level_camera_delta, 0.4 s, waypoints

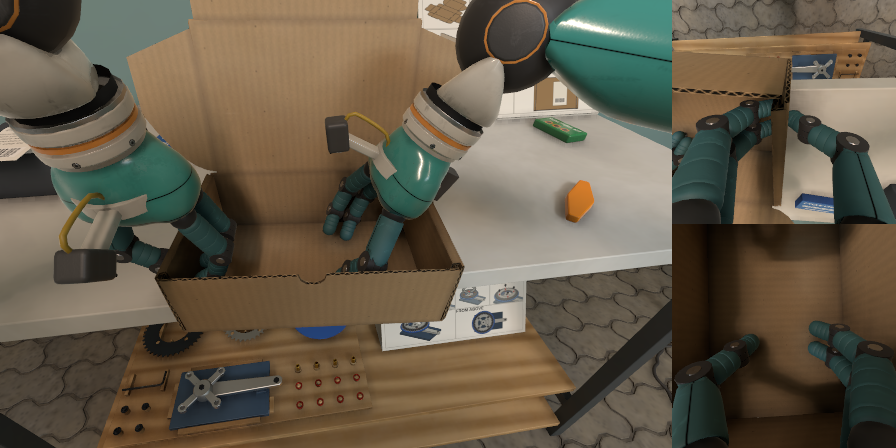R 8 243 259, -48 88 5, -7 -9 99, 50, tips 0 -34 145, 12 33 147, -12 33 146. L -140 229 216, 4 98 20, -100 5 -4, 4, tips 0 10 142, 12 -11 143, -12 -11 144. Base. Head -8 39. Camera 1046, 0 63 78, 100 0 0

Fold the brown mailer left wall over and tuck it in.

R502510499501500499504t500497501i500501500m500500500 L503504500500500500496t500480489i500509497m500516494 B500500500
